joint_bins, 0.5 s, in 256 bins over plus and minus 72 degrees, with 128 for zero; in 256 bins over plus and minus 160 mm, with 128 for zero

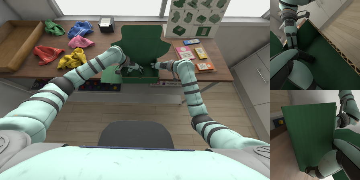R joints 27 18 -6 99 76 -72 -67, 561 -125 795, 66 13 -74, -1 99 17, 18, tips 12 23 105, 17 54 105, 4 54 105. L joints 56 31 -48 85 93 -72 -14, 509 15 772, 1 -2 -100, -14 99 -3, 81, tips 12 11 103, 18 -89 104, 3 -90 104. Torso joints 197. Base. Head 2 55. Camera 151 2 1294, 41 2 -91, 3 -100 0

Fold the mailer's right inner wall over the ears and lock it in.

128 128 128 127 128 128 128 56 128 128 128 128 128 128 128 128 128 128 128 128 128 128 128 128 255 129 128 127 128 128 128 128 128 130 128 128 128 128 128 128
